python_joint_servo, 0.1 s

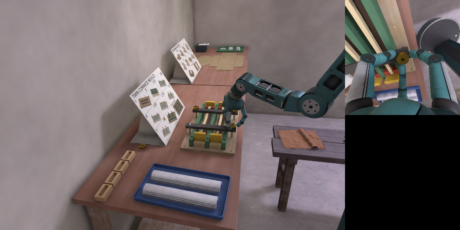R joints -37 16 84 -14 -62 -159, 459 261 92, 0 0 -100, -95 -31 0, 36, tips 0 -27 152, 23 13 152, -23 13 152. Torso joints 835. Base. Camera -500 626 701, 88 -8 -47, -13 -99 -8
arm.servo_j([-0.652, 0.281, 1.467, -0.239, -1.087, -2.767])
arm.gripper.move(0.036)
arm.move_thumb(0.000, -0.027, 0.152)
arm.move_index(0.023, 0.013, 0.152)
arm.move_middle(-0.023, 0.013, 0.152)
torso.move(0.835)
base.move(0.000, 0.000, 0.000)

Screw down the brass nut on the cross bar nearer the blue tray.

arm.servo_j([-0.653, 0.281, 1.467, -0.240, -1.087, -2.766])
arm.gripper.move(0.031)
arm.move_thumb(0.000, -0.022, 0.152)
arm.move_index(0.019, 0.010, 0.152)
arm.move_middle(-0.019, 0.011, 0.152)
